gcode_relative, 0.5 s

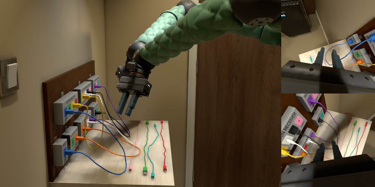R 886 -88 1045, 34 -50 -80, -83 -55 -1, 25. L 854 251 1031, 33 51 -80, 84 -54 0, 25. Base. Camera 759 1258 1300, 4 -98 -20, -100 -4 0

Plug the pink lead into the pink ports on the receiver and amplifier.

T1 G91 G1 X-28.5 Y-115.1 Z-9.1 A-0.3 B0.1 C-19.1 S24.8
T2 G91 G1 X-8.9 Y-61.1 Z-1.3 A-0.1 B0.1 C17.5 S24.8
